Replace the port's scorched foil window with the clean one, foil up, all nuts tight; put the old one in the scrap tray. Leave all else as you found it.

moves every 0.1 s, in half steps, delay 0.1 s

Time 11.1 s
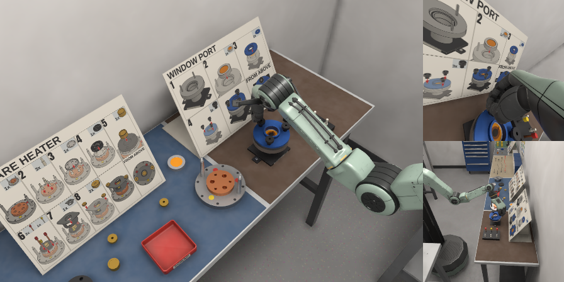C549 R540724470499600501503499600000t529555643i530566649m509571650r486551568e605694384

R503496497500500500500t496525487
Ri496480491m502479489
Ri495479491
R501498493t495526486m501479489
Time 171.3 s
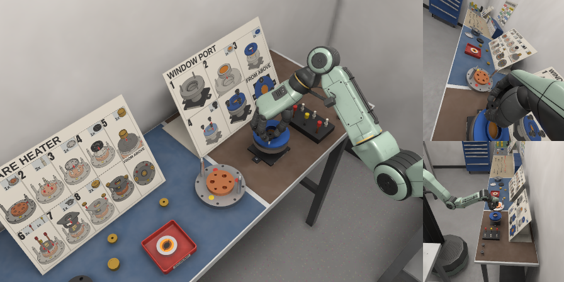C549 R548717449500600499403500476016t520538648i530574650m508574650r487551567e618693395

R499506503503496501500
R500502500
hold
hold
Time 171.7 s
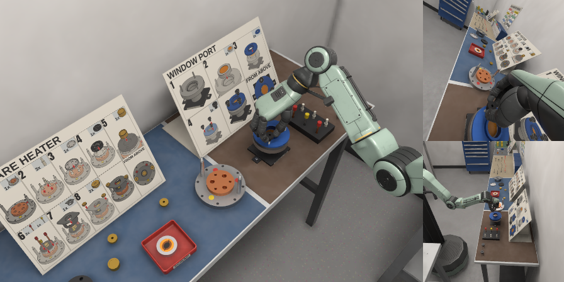C549 R548719450500600500404500471016t520538648i530574650m508574650r487551567e618692396

R500508500
R500516500
R500518500
R500516500
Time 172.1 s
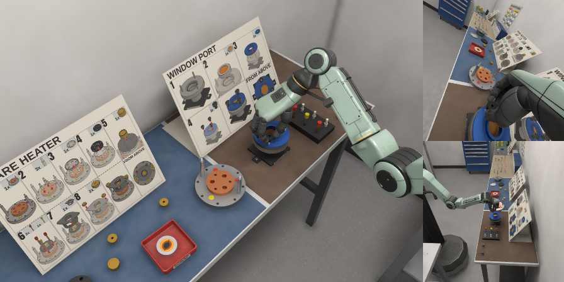C549 R548721450500600500404500471016t520538648i530574650m508574650r487551567e618693395

R500516500
hold
R498500501
R497500499t499515496m500495499
